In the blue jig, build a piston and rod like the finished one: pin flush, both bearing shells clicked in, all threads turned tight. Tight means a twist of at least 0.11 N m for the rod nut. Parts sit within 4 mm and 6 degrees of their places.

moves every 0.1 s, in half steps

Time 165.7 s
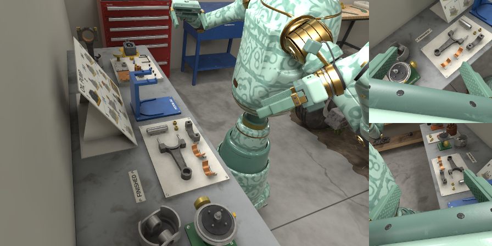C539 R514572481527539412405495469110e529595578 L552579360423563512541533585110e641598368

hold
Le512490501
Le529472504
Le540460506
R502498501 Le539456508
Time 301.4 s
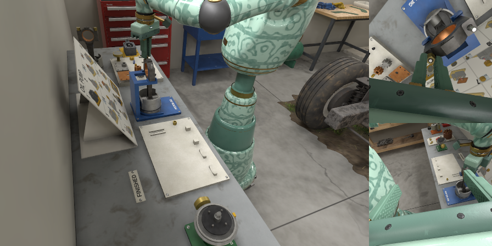C539 R500542521527539412405495469110e519556624 L471600467501600500440501420013e525545419

L503500500500614500500
L503500500500614500500
L501500498498614499500
L501500498498612499500
L501500498500612500500
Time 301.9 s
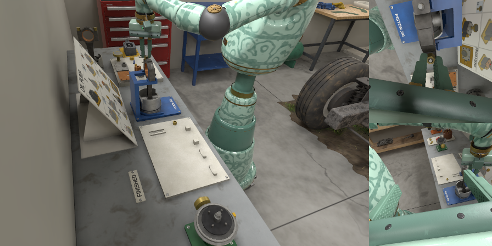C539 R500542521527539412405495469110e519556624 L471600467502600500401501512013e525550420

L500500500500612500500
L501500498500614500500
L501500498500612500500e505526511
L500500500500614500500
L500500500500612500500
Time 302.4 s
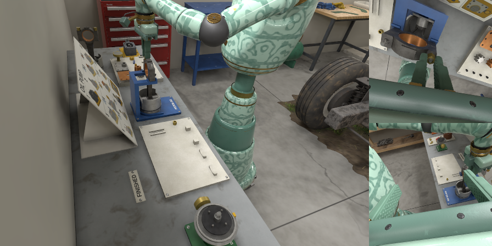C539 R500542521527539412405495469110e519556624 L471600467502600500460501592013e526556422

L500500500502612501500
L500500500500614500500
L500500500500614500500
L500500500500612500500e505526514
L502500501502608501500
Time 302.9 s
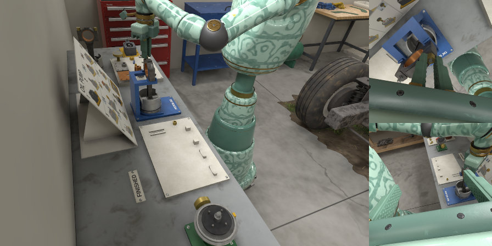C539 R500542521527539412405495469110e519556624 L471600467501600499558500582013e527561425

L502500501502586501500
L502500501500556500500
L502500501500528500500
hold
L502500501500504500500
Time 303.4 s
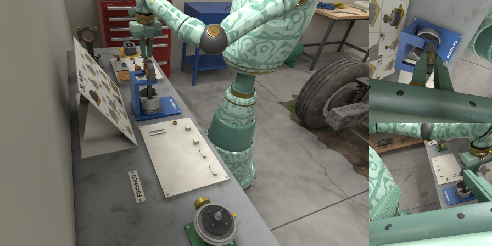C539 R500542521527539412405495469110e519556624 L471600467501600500588499548013e528563427

hold
L502500501500502500511
hold
hold
L500498500
hold
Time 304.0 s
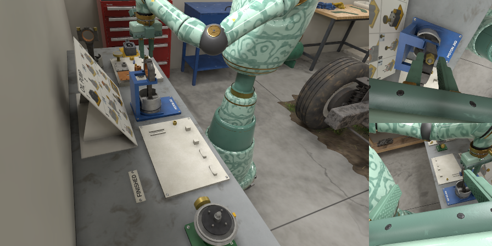C539 R500542521527539412405495469110e519556624 L471600467501600500588499547024e528564427

hold
L500496500500454500500
L500494500500408500500
L501494498500388500500e497480488
L503496500500386500500
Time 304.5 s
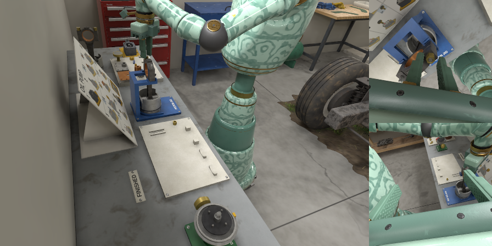C539 R500542521527539412405495469110e519556624 L471599467501600500543500590024e527560425

L502496501500386500500
L500494500502386501500
L500494500502386501500
L500494500500386500500
L500494500500386500500
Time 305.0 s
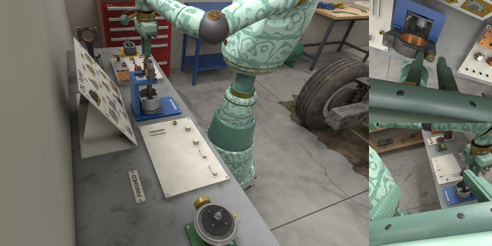C539 R500542521527539412405495469110e519556624 L471598467501600500443501582024e526553421

L502494501500386500500
L502494501500386500500e497482493
L502494501500388500500
L500494500500386500500
L500492500500392500500
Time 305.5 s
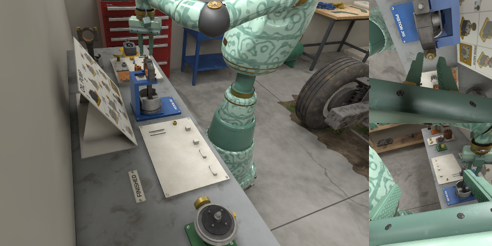C539 R500542521527539412405495469110e519556624 L471597467501600500400501504024e525547419

L501484498500422500500
L504474498500452500500
L514478491500464500500
L526488482502464501500
L536504474503464500500
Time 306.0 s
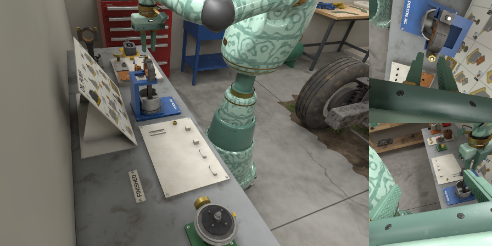C539 R500542521527539412405495469110e519556624 L474593464501600501413501450024e526542415

L542514469501462498500
L545518468500462500500
L545518468500462500500
L545520468500462500500
L542520469500462500500
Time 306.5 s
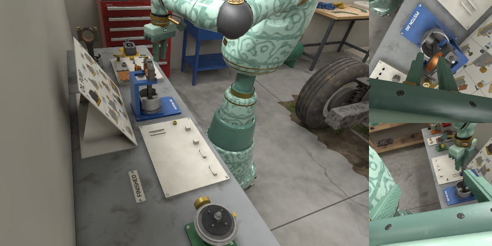C539 R500542521527539412405495469110e519556624 L486598456500600500436500423024e536542404

L542520469501462498500
L541520468501462498500
L537522470500462500500
L535524471500460500500
L532526473500460500500
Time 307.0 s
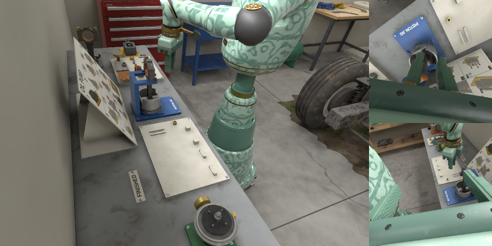C539 R500542521527539412405495469110e519556624 L496604448500600501468501405024e546542396

L529528474500462500500
L525528476500462500500
L522530476501462498500
L520534480501462498500
L517536480500462500500
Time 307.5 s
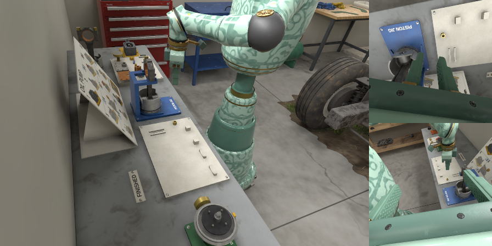C539 R500542521527539412405495469110e519556624 L502613441501600501503501400024e553544392

L513538482500462500500
L510538483500462500500
L506540485499460502500
L503540485499460502500
L501542486500462500500
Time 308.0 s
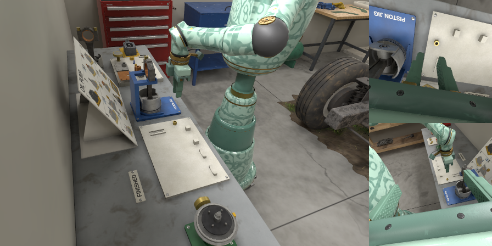C539 R500542521527539412405495469110e519556624 L504623437500600500538500408024e556547392

L501544486502462501500
L499544487502462501500
L499544487500462500500
L501544488500462500500
L501542488499462502500
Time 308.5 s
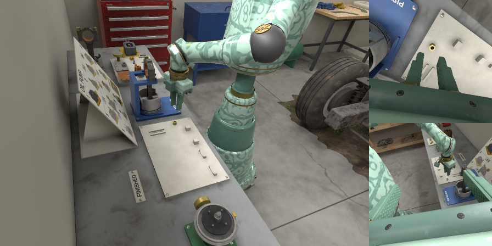C539 R500542521527539412405495469110e519556624 L504636434500600500568500427024e557552393

L500534490499470502500
L500524493500478500500
L501514496502488501500
hold
hold
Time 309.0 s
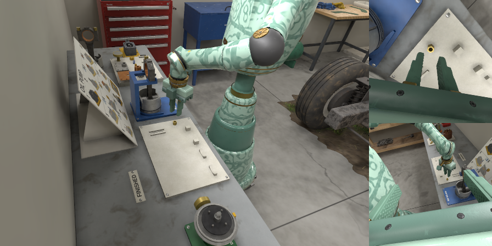C539 R500542521527539412405495469110e519556624 L503640432500600500578500437024e557554394

L502498501500500500500
hold
L500502500
L500514500500498500500
L503530500500496500500
L503542500
L500544500500498500500
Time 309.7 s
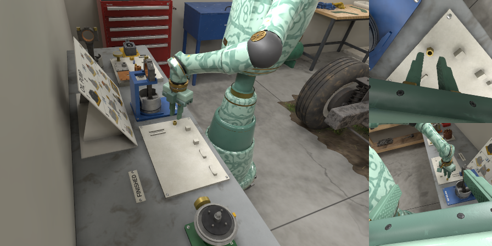C539 R500542521527539412405495469110e519556624 L504646432500600500579500439024e556557395

L500540500
L500530500
L500516500
L500504500
hold
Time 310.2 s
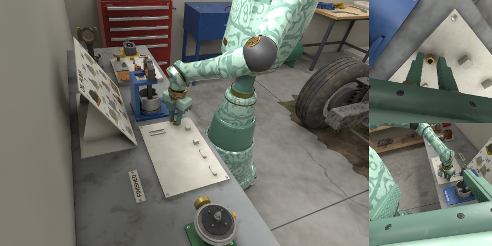C539 R500542521527539412405495469110e519556624 L504653432500600500579500439024e555561397

L502500501500500500476
hold
hold
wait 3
L500482500
L500466500
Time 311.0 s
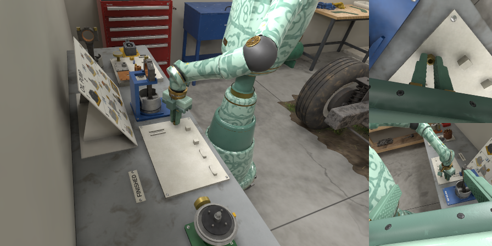C539 R500542521527539412405495469110e519556624 L504653432500600500579500439013e556560397

L499450502
L499440504500498500500
L493426513500496500500
L489420519500494500500
L485412524500492500500
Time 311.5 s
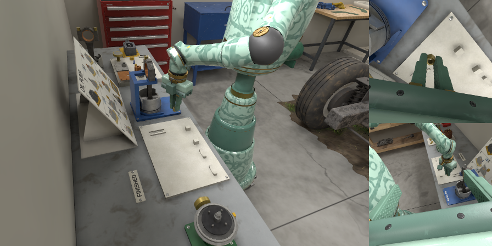C539 R500542521527539412405495469110e519556624 L502635434499600500581501441013e556553393

L483404527500492500500
L479402529500492497500
L473404530500490497500
L466410530500490500500
L457414528500488500500
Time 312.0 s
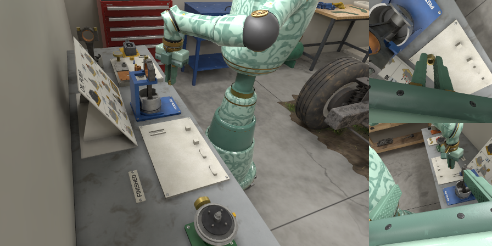C539 R500542521527539412405495469110e519556624 L496610442500600500585500448013e549544394

L446420527500488500500
L437428526500488500500
L439442523500490500500
L447458519500490500500
L467486511
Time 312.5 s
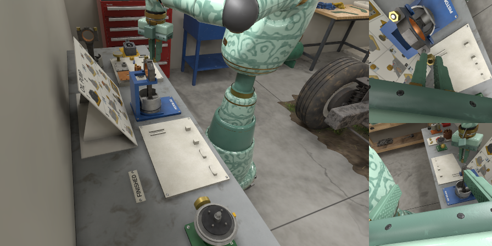C539 R500542521527539412405495469110e519556624 L480593448500600499590499457013e536536403

L488510503
L500514500
hold
hold
hold
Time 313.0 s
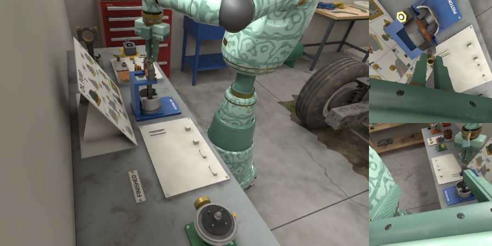C539 R500542521527539412405495469110e519556624 L479594449500600499591500458013e535537404

L500504500500492500500
L498508499501484498500
L498510499501484498500
L498510499501488498500
L500510500
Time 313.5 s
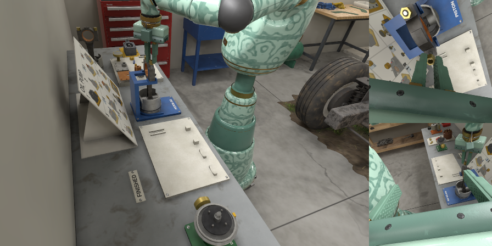C539 R500542521527539412405495469110e519556624 L478596448501600500595499467013e535538404

L502512501
L502514501
L500514500499508502500
L500508500499544502500
L502502501500584500500
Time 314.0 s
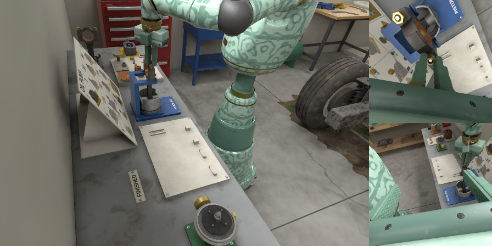C539 R500542521527539412405495469110e519556624 L478599448501600500590499456013e535540404

L502502501501604498500
L502502501501608498500
L502502501500610500500
L502502501500608500500
L502502501500610500500
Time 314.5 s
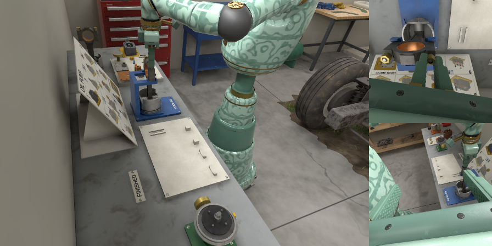C539 R500542521527539412405495469110e519556624 L478600448501600500505500400013e536544405

L502502501500608500500
L502502501500610500500
L502502501500610500500
L502502501498608499500e501524508
L502502501498610499500
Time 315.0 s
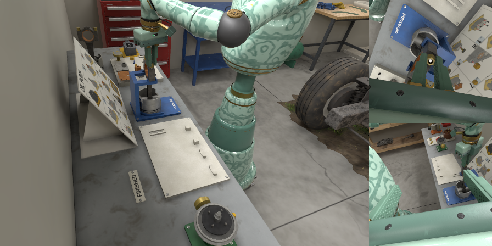C539 R500542521527539412405495469110e519556624 L478600448501600500419501441013e536548406

L502502501500610500500
L502502501500608500500
L502502501500608500500
L502502501501610498500
L503502500500610500500e503524510
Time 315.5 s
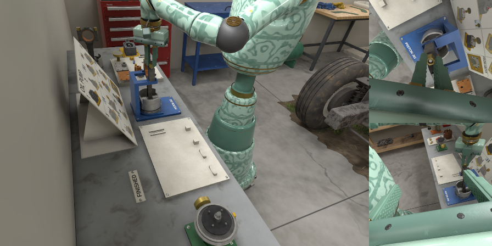C539 R500542521527539412405495469110e519556624 L478600448501600500407501536013e537553408

L503502500500608500500
L503502500500610500500
L503502500500608500500
L503502500498608499500e501526513
L503502500498608499500
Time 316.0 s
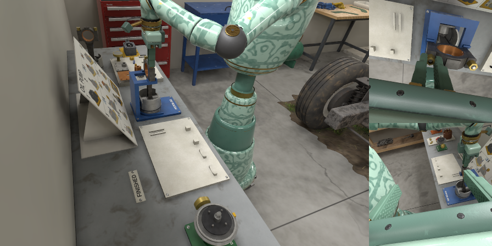C539 R500542521527539412405495469110e519556624 L478600448501600500478501598013e537558410

L503502500501610498500
L503502500501610498500
L503502500500608500500e503526517
L503502500500610500500
L503502500500610500500e501512508
